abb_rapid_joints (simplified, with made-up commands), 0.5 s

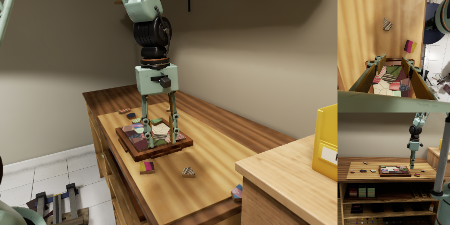R joints -30 24 133 0 24 129, 489 268 887, 0 0 -100, -99 15 0, 62. Torso joints 35. Base. Camera 234 -413 1230, 37 87 -33, 91 -41 -7
MoveAbsJ [-30.3,23.8,132.8,0.0,23.5,129.1], v10, fine, tool0;
g_MoveTo 62.2;
Set_torso [35.3];
Set_base [0.0,0.0,0.0];

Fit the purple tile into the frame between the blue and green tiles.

MoveAbsJ [-30.5,22.9,136.7,-0.3,20.6,98.2], v80, fine, tool0;
g_MoveTo 66.1;
Set_base [0.0,-0.3,0.0];
